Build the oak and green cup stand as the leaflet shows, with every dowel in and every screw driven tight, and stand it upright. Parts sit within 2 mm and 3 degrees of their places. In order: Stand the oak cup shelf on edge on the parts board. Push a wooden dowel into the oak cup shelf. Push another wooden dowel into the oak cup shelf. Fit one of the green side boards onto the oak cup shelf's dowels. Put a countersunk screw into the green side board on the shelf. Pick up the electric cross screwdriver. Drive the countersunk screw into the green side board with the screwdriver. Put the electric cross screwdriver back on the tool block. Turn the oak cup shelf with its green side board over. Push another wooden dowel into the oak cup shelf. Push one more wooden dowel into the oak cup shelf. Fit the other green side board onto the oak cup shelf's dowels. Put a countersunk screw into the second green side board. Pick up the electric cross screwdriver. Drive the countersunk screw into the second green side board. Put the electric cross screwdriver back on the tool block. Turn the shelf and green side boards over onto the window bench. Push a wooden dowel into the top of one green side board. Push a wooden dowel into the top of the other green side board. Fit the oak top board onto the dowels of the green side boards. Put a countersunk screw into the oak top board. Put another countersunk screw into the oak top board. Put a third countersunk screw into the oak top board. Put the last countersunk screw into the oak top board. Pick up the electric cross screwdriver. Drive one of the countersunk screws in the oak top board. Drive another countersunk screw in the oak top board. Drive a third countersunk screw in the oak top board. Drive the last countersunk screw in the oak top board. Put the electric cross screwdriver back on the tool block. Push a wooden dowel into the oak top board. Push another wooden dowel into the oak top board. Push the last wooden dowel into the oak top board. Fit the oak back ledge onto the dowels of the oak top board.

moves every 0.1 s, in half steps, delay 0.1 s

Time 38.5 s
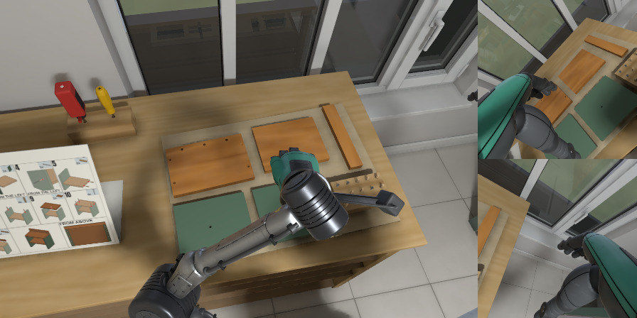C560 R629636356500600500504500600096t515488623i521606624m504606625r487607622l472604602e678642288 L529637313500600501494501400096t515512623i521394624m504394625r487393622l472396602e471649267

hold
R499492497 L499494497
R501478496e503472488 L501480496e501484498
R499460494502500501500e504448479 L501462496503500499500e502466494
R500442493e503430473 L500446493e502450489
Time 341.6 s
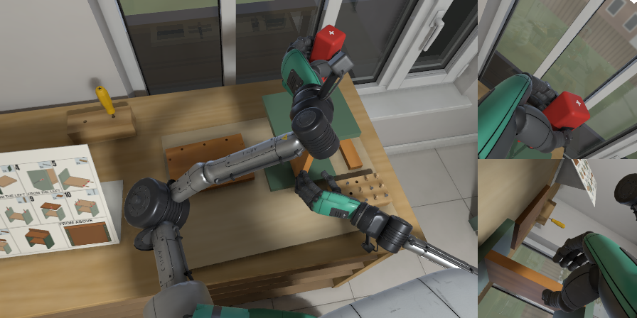C560 R548683344478519596403500477045t515517625i521577626m504576625r488577622l472579609e654674260 L543608372564524573575502434038t515482625i520430625m505429625r489428621l472432609e463646309

L501504503
hold
hold
hold
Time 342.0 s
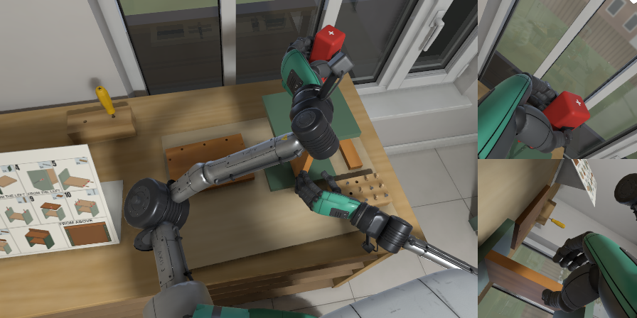C560 R548683344478519596403500477045t515517625i521577626m504576625r488577622l472579609e654674260 L543608372564524573575502434038t515482625i520430625m505429625r489428621l472432609e463646309

L501494503
L501486506
L502486504
Le496490499
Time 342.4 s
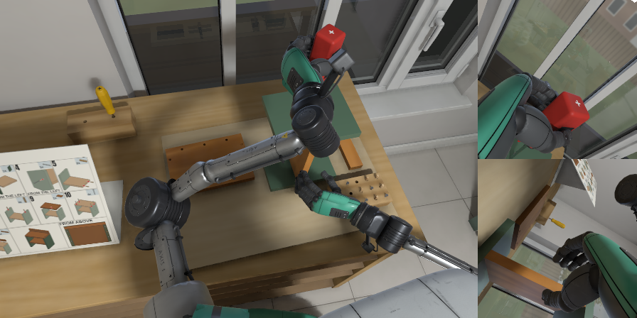C560 R548683344478519596403500477045t515517625i521577626m504576625r488577622l472579609e654674260 L543607373564525573575502434038t514482624i520430625m505429625r489428621l472431609e463646309

L499500497
L497506498
L498512499
L500510500t501484498m500503500
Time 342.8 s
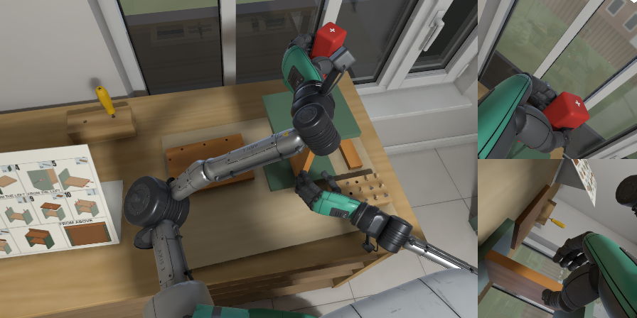C560 R548683344478519596403500477045t515517625i521577626m504576625r488577622l472579609e654673260 L543607373564524573575502434038t514482624i520430625m505429625r488428621l472431609e463645309

hold
hold
hold
R500500500
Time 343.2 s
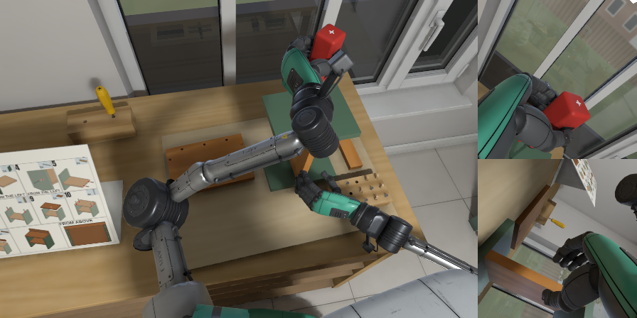C560 R548683343478519596403500477045t515517625i521577626m504576625r488577622l472579609e654673260 L543608373564524573575502434038t515481625i520429625m505428626r489428621l472431609e462646309

hold
hold
hold
hold
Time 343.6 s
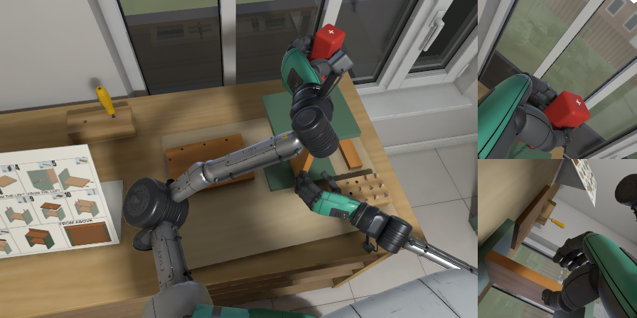C560 R548683343478519596403500477045t515517625i521577626m504576625r488577622l472579609e654673260 L543608373564524573575502434038t516481625i520429625m505428626r489428621l472432609e462646309

hold
hold
hold
hold
